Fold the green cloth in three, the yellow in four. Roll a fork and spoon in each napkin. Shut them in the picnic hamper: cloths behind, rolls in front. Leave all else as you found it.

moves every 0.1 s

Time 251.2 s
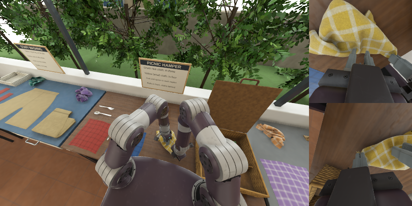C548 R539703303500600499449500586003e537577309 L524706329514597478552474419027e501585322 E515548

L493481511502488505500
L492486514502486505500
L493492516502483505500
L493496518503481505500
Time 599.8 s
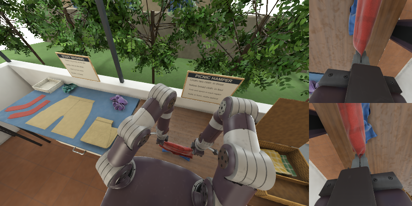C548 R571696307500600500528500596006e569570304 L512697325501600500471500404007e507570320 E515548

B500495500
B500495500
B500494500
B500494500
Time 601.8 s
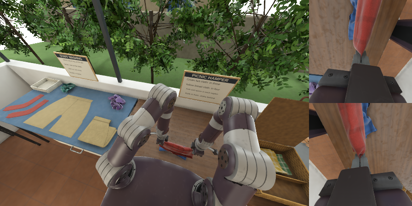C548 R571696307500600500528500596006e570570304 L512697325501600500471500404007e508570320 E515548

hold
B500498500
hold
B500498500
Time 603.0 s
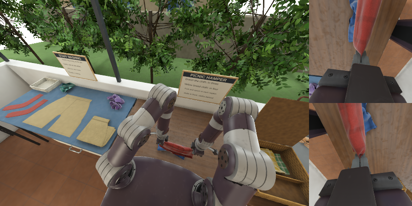C548 R571696307500600500528500596006e570570304 L512697325501600500471500404007e508570320 E515548

B500495500
B500495500
B500494500
B500494500
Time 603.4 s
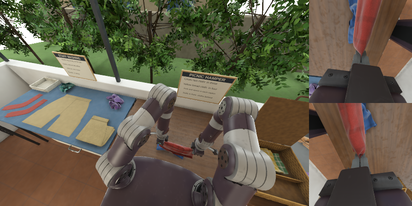C548 R571696307500600500528500596006e570570304 L512697325501600500471500404007e507570320 E515548

B500495500
B500495500
B500494500
B500494500
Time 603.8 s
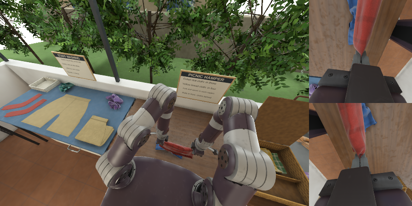C548 R571696307500600500528500596006e570570304 L512697325501600500471500404007e508570320 E515548

B499495500
B499495500
B500495500
B500495500
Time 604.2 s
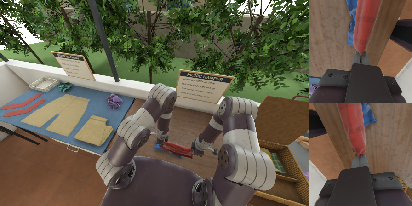C548 R571696307500600500528500596006e570570304 L512697325501600500471500404007e507570320 E515548

B500496500
B500496500
B500496500
B500496500
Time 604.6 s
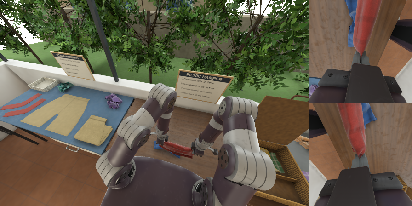C548 R571696307500600500528500596006e570570304 L512697325501600500471500404007e507570320 E515548

B500497500
B500497500
hold
B500498500
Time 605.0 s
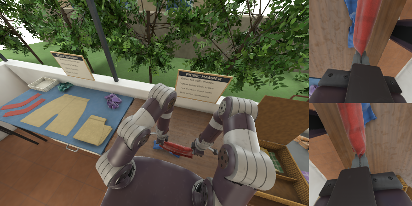C548 R571696307500600500528500596006e570570304 L512697325501600500471500404007e507570320 E515548

hold
hold
hold
B500499500
hold
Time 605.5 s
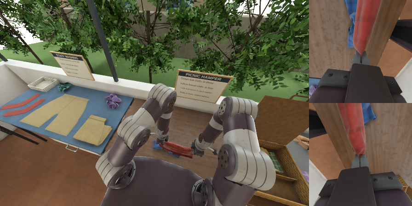C548 R571696307500600500528500596006e570570304 L512697325501600500471500404007e508570320 E515548

hold
B500499500
B500498500
B500497501
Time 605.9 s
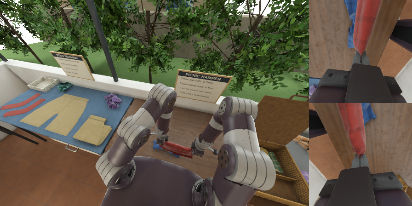C548 R571696307500600500528500596006e570570304 L512697325501600500471500404007e508570320 E515548

B499497501
B499497500
B500497499
B500496500
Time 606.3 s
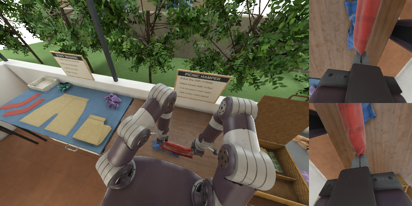C548 R571696307500600500528500596006e570570304 L512697325501600500471500404007e508570320 E515548

B500495500
B500495500
B500495500
B500495500
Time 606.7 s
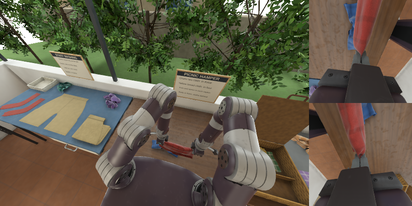C548 R571696307500600500528500596006e570570304 L512697325501600500471500404007e508570320 E515548

B500495500
B500495500
B500495500
B499494500
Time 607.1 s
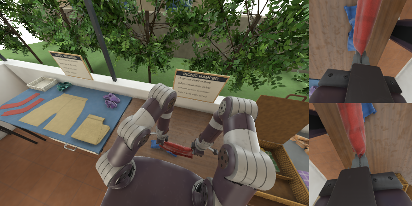C548 R571696307500600500528500596006e570570304 L512697325501600500471500404007e508570320 E515548

B499494500
B500494500
B500495500
B500495500
